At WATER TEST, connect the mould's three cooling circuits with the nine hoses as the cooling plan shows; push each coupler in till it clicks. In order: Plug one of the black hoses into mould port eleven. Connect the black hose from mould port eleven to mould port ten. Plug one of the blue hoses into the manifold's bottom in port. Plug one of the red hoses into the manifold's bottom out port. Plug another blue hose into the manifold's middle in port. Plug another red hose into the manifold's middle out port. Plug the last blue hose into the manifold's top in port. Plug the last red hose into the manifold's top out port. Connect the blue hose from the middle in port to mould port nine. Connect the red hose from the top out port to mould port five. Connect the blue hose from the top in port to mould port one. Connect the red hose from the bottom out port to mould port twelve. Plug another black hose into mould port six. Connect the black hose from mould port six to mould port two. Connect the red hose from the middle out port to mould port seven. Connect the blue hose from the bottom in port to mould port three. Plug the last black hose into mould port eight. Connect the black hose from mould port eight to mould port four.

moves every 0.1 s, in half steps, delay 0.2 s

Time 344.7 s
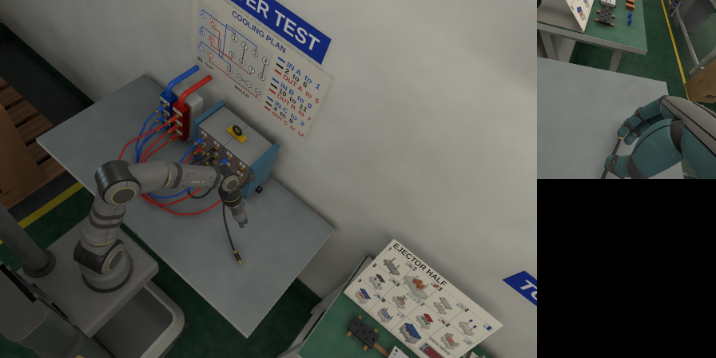C558 R538799391516590540530534411024t512521604i517558605m504558605e455717368

R498554486480564499500
R498554486479568501500
R500552486479570504500
R500550486480570505500
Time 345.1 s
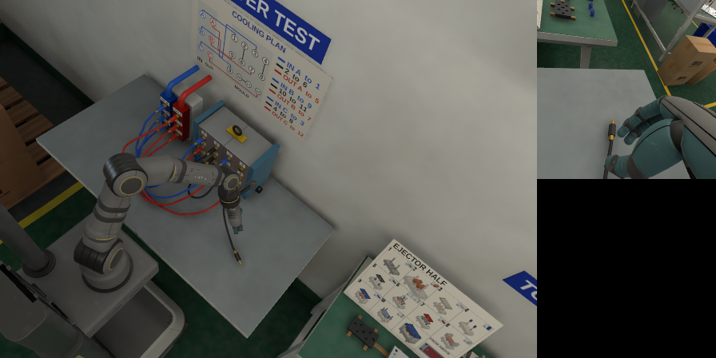C558 R538809388528593524498525403024t512521604i517558605m504558605e459725380

R500550486480570508500
R500550486481570509500
R500552486481570512500
R503554486483568514500
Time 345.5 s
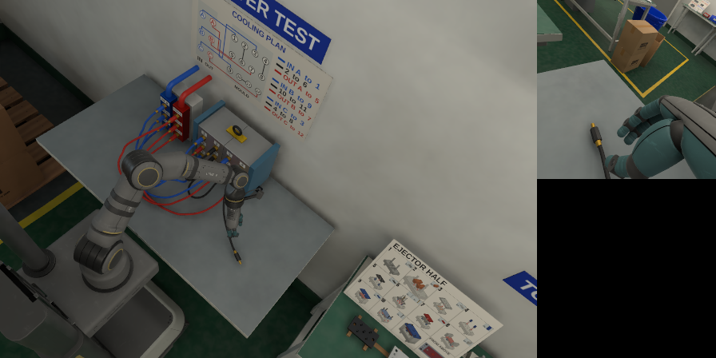C558 R538818385529596498456512411024t512521604i517558605m504558605e468738389

R503556486487564515500
R503554483490560515500
R502550484494546511500
R502544484496532507500
